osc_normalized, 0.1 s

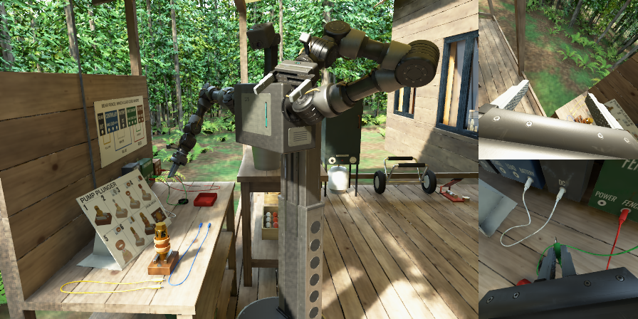R 315 -577 973, 55 1 -84, 3 -100 0, 11. L 390 472 1438, 86 11 -50, 21 -97 15, 110. Base. Camera 937 1187 1471, -50 -83 -23, -85 52 -3

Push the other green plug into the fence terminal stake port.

[-0.052, -0.140, 0.000, -0.009, -0.004, -0.075, 0.99, 0.000, 0.000, 0.000, 0.000, 0.000, 0.000, -1.00, 0.000, 0.000, 0.000]
